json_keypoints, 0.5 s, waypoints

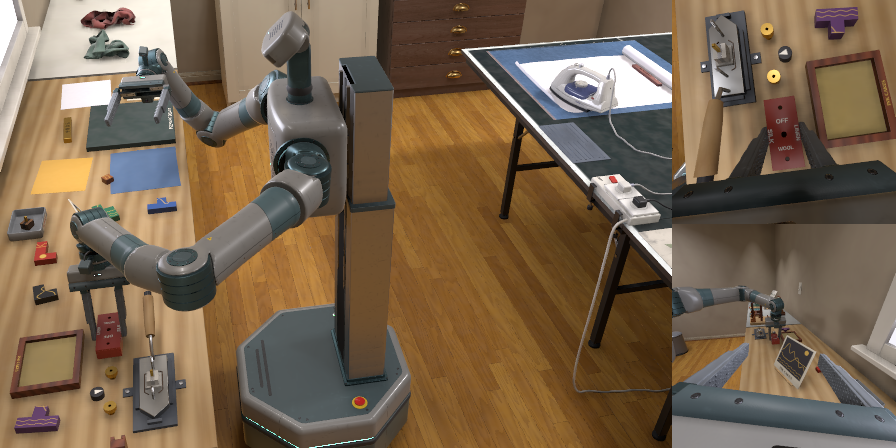R 490 -197 1082, 23 95 -23, 96 -26 -11, 128. L 559 373 835, -1 30 -96, 100 3 0, 54. Base. Camera 281 1664 2016, -15 -80 -58, -98 18 1
{"right": {"points": [462.4, -311.0, 1109.2, 418.7, -178.3, 1090.5, 560.7, -216.4, 1073.6]}, "left": {"points": [559.6, 337.9, 949.7, 595.6, 374.4, 835.1, 521.9, 372.5, 835.1]}, "base": [0.0, 0.0, 0.000]}

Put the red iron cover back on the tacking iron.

{"right": {"points": [462.0, -311.0, 1109.5, 418.3, -178.3, 1090.6, 560.3, -216.4, 1073.9]}, "left": {"points": [522.0, 400.7, 1034.5, 554.3, 436.8, 919.5, 486.3, 434.4, 919.8]}, "base": [0.4, -0.6, 0.000]}
